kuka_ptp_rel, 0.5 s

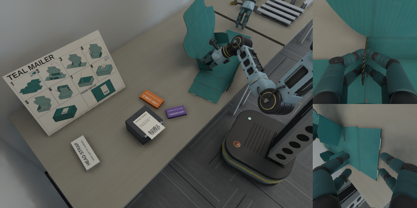R joints 62 58 -100 64 144 -62 63, 452 -296 807, -4 71 -71, 4 -70 -71, 57, tips 19 -36 131, 19 37 131, -19 37 131, -19 -37 131. L joints 8 25 -44 109 -7 -73 144, 480 126 820, 62 4 -78, 6 -100 0, 0, tips 19 7 131, 19 -6 130, -19 -7 131, -19 5 130. Torso joints 745. Base. Camera 221 946 1619, 33 -48 -81, -83 -56 -1

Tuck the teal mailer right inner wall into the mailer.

R: PTP_REL {A1 -0.01, A2 -0.12, A3 0.01, A4 -0.18, A5 0.03, A6 -0.07, A7 -0.02}
R: GRIP(57.4)
L: PTP_REL {A1 -14.09, A2 -2.53, A3 1.36, A4 -3.24, A5 -33.37, A6 16.80, A7 15.86}
